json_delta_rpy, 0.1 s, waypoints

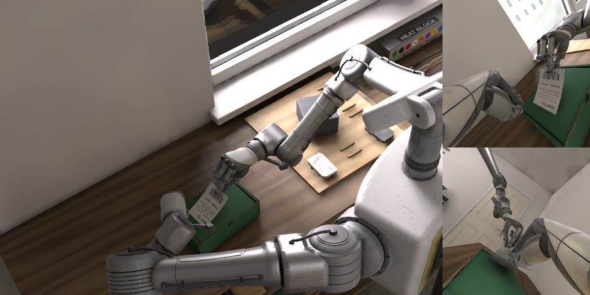R 599 36 909, 14 81 -57, 9 57 82, 0, tips 17 43 134, 18 55 135, 7 49 68, -11 47 60. L 627 173 917, 25 -19 -95, -75 58 -31, 0, tips 17 -44 134, 25 -55 135, 7 -53 135, -11 -44 65. Base. Camera -226 805 2383, 47 -46 -75, -76 -65 -8

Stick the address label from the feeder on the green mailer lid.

{"right": {"position": {"x": -1.1, "y": -14.1, "z": -25.0}, "rotation": {"roll": 0.2, "pitch": 0.3, "yaw": 0.1}, "thumb": {"thumb_x": 1.7, "thumb_y": 12.4, "thumb_z": -4.4}, "index": {"index_x": 2.2, "index_y": -13.3, "index_z": -4.7}, "middle": {"middle_x": 0.0, "middle_y": -0.8, "middle_z": 0.6}, "ring": {"ring_x": 0.0, "ring_y": 0.1, "ring_z": 0.0}}, "left": {"position": {"x": -3.1, "y": -21.0, "z": -8.0}, "rotation": {"roll": -0.3, "pitch": -0.1, "yaw": 0.5}, "thumb": {"thumb_x": 0.1, "thumb_y": -4.1, "thumb_z": -1.3}, "index": {"index_x": -0.8, "index_y": 2.9, "index_z": -0.9}, "middle": {"middle_x": -0.5, "middle_y": 1.4, "middle_z": -0.8}, "ring": {"ring_x": 0.0, "ring_y": -0.1, "ring_z": 0.0}}, "base": {"forward": 0.1, "left": 0.4, "turn_left": 0.0}}
